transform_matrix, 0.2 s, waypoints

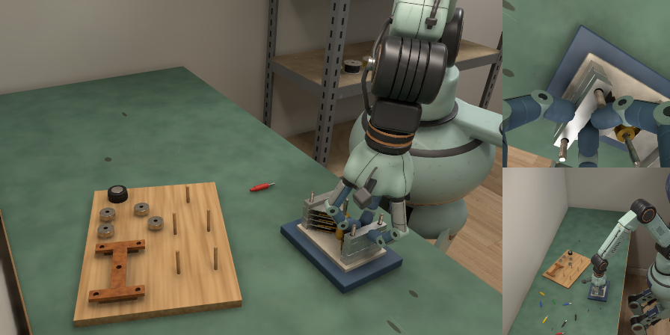R 393 179 66, 3 -5 -100, -17 -98 4, 12, tips 0 -19 132, 9 8 130, -9 7 131. Base. Camera 890 457 497, -59 -62 -52, -74 67 3
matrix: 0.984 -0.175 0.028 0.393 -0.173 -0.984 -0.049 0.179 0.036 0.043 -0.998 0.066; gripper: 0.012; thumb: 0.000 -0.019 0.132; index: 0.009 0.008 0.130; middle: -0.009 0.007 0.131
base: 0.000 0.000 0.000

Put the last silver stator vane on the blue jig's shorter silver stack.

matrix: 0.984 -0.175 0.028 0.393 -0.173 -0.984 -0.049 0.179 0.036 0.043 -0.998 0.067; thumb: 0.000 -0.020 0.132; index: 0.010 0.008 0.130; middle: -0.010 0.007 0.131
